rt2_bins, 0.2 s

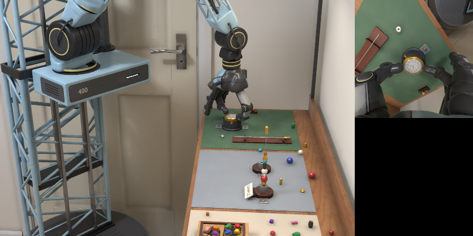R 464 343 42, 0 5 -100, -99 10 0, 44, tips 0 -36 158, 30 95 176, 0 31 160, -30 94 176. Camera 1590 -971 765, -67 63 -39, 69 72 -2

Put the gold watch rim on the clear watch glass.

0 128 128 128 128 128 52 206 128 128 128 128 128 128 128 128 128 128 128 128
